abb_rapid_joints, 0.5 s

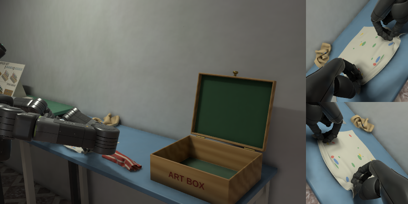R joints 81 43 -82 123 43 -73 61, 471 -89 13, 0 0 -100, 93 36 0, 0, tips 15 49 120, 24 54 124, 2 55 123, -10 43 56, -22 42 51. L joints 82 43 -84 123 43 -73 63, 470 88 14, 0 0 -100, -94 35 0, 0, tips 17 -49 120, 25 -58 124, 5 -53 122, -10 -43 56, -22 -41 51. Torso joints 172. Base. Camera -427 -1273 615, 74 62 -25, 64 -77 -1
T_ROB_R: MoveAbsJ [80.5,43.3,-82.1,122.9,43.4,-73.2,60.8], vmax, fine, tool0;
T_ROB_R: g_MoveTo 0.0;
T_ROB_R: Set_thumb [15.3,49.3,119.8];
T_ROB_R: Set_index [24.4,54.4,123.7];
T_ROB_R: Set_middle [2.4,54.8,123.0];
T_ROB_R: Set_ring [-10.0,43.2,55.8];
T_ROB_R: Set_little [-21.8,41.5,51.0];
T_ROB_L: MoveAbsJ [82.2,43.0,-84.1,123.2,43.1,-73.3,63.0], vmax, fine, tool0;
T_ROB_L: g_MoveTo 0.0;
T_ROB_L: Set_thumb [17.4,-48.6,119.8];
T_ROB_L: Set_index [25.0,-57.6,124.2];
T_ROB_L: Set_middle [4.7,-53.0,121.9];
T_ROB_L: Set_ring [-9.7,-42.8,55.9];
T_ROB_L: Set_little [-21.8,-41.5,50.7];
Set_torso [172.3];
Set_base [0.0,0.0,0.0];

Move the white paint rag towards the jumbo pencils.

T_ROB_R: MoveAbsJ [80.3,43.3,-82.4,122.7,43.3,-73.1,60.8], vmax, fine, tool0;
T_ROB_R: Set_thumb [15.0,42.1,124.1];
T_ROB_R: Set_index [23.5,54.9,125.1];
T_ROB_R: Set_middle [6.5,54.0,124.8];
T_ROB_R: Set_ring [-10.0,40.8,63.3];
T_ROB_R: Set_little [-20.8,40.0,57.5];
T_ROB_L: MoveAbsJ [82.1,42.9,-84.4,123.0,43.0,-73.3,63.0], vmax, fine, tool0;
T_ROB_L: Set_thumb [20.7,-74.6,103.7];
T_ROB_L: Set_index [20.4,-40.5,116.7];
T_ROB_L: Set_middle [5.0,-41.7,115.6];
T_ROB_L: Set_ring [-10.1,-42.4,56.0];
T_ROB_L: Set_little [-21.1,-40.7,51.2];
Set_base [-0.1,0.0,0.0];
